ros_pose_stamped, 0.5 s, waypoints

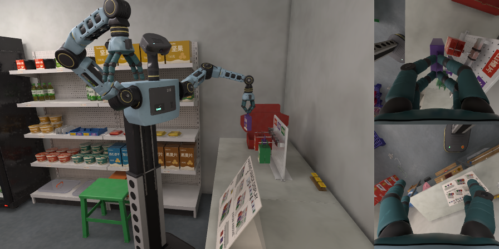R 302 -364 677, 0 0 -100, 0 100 0, 112, tips 19 -66 131, 19 66 131, -19 66 131, -19 -66 131. L 313 648 381, 0 1 -100, 74 67 0, 0, tips 19 6 131, 19 -6 131, -19 -6 130, -19 6 130. Base. Camera 986 -840 701, -62 74 -25, 77 64 -4
right_pose: {position: {x: 0.3023, y: -0.3636, z: 0.6770}, orientation: {x: 0.000, y: -1.000, z: 0.000, w: 0.001}}
right_gripper: {position: 0.1117}
right_thumb: {thumb_x: 0.0186, thumb_y: -0.0659, thumb_z: 0.1311}
right_index: {index_x: 0.0186, index_y: 0.0657, index_z: 0.1312}
right_middle: {middle_x: -0.0186, middle_y: 0.0657, middle_z: 0.1312}
right_ring: {ring_x: -0.0186, ring_y: -0.0657, ring_z: 0.1312}
left_pose: {position: {x: 0.3134, y: 0.6484, z: 0.3812}, orientation: {x: -0.406, y: -0.914, z: -0.004, w: 0.003}}
left_gripper: {position: 0.0000}
left_thumb: {thumb_x: 0.0188, thumb_y: 0.0063, thumb_z: 0.1306}
left_index: {index_x: 0.0186, index_y: -0.0057, index_z: 0.1310}
left_middle: {middle_x: -0.0186, middle_y: -0.0062, middle_z: 0.1304}
left_ring: {ring_x: -0.0186, ring_y: 0.0061, ring_z: 0.1304}
base: {forward: 0.0000, left: 0.0000, turn_left: 0.000}

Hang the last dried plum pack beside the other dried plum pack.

right_pose: {position: {x: 0.3026, y: -0.3647, z: 0.6767}, orientation: {x: 0.000, y: -1.000, z: 0.000, w: 0.001}}
left_pose: {position: {x: 0.3507, y: 0.5756, z: 0.2575}, orientation: {x: -0.503, y: -0.865, z: 0.001, w: 0.000}}
left_thumb: {thumb_x: 0.0188, thumb_y: -0.0083, thumb_z: 0.1228}
left_index: {index_x: 0.0186, index_y: 0.0180, index_z: 0.1168}
left_middle: {middle_x: -0.0186, middle_y: 0.0145, middle_z: 0.1178}
left_ring: {ring_x: -0.0186, ring_y: -0.0154, ring_z: 0.1175}
